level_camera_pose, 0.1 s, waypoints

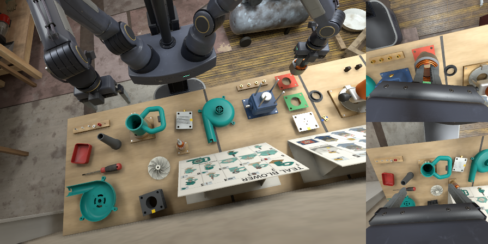R -309 550 281, 0 100 -1, 98 1 18, 110. L 457 750 532, 1 100 0, 99 -1 -11, 16. Base. Camera 888, -10 93 34, 99 10 0
R423637320500600499598501518110 L614687383501600500599499489016 B500500500

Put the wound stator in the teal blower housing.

R423637320500600499598500518110 L601686381500600499597500476019
